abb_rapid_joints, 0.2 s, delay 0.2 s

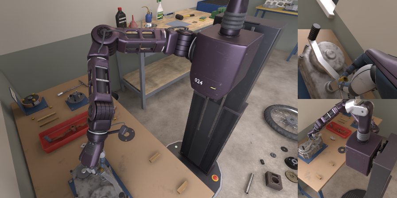R joints 102 34 -127 95 -116 31 -121, 569 -90 967, -3 4 -100, 92 38 -1, 2, tips 12 28 104, 14 49 105, 6 37 59, -8 34 53, -18 33 48. Torso joints 723. Base. Camera 614 199 1490, -52 -54 -66, -72 70 -1
MoveAbsJ [102.5,33.9,-127.4,95.3,-115.7,30.9,-120.5], vmax, fine, tool0;
g_MoveTo 2.2;
Set_thumb [12.0,28.3,104.4];
Set_index [14.2,49.2,105.3];
Set_middle [5.6,37.0,59.2];
Set_ring [-8.4,33.5,52.5];
Set_little [-17.7,32.8,47.9];
Set_torso [722.7];
Set_base [0.0,0.0,0.0];

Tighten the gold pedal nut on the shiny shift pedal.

MoveAbsJ [97.1,26.4,-118.4,96.5,-126.1,68.4,-70.8], vmax, fine, tool0;
g_MoveTo 0.0;
Set_thumb [15.1,43.7,99.3];
Set_index [15.8,35.4,100.2];
Set_middle [5.6,37.1,55.0];
Set_ring [-8.3,33.5,49.5];
Set_little [-17.5,32.8,45.0];
Set_base [0.1,0.1,0.0];
